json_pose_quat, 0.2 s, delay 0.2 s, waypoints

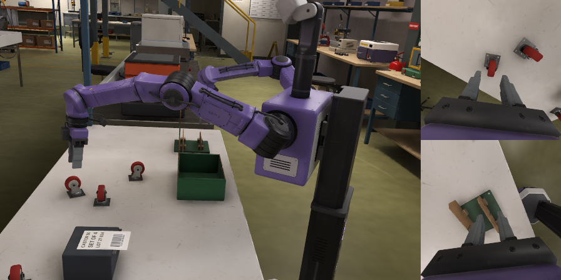R 515 -252 120, 0 0 -100, -98 -21 0, 30. L 658 409 116, 5 9 -99, -84 54 0, 44. Base. Camera -210 1257 626, 39 -86 -33, -90 -44 7
{"right": {"position": [0.515, -0.252, 0.120], "rotation": [0.002, 0.776, -0.630, -0.001], "gripper": 0.030}, "left": {"position": [0.658, 0.409, 0.116], "rotation": [0.046, -0.479, 0.876, 0.027], "gripper": 0.044}, "base": [0.000, 0.000, 0.000]}

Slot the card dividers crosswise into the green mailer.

{"right": {"position": [0.526, -0.240, 0.113], "rotation": [0.000, 0.859, -0.512, 0.000]}}
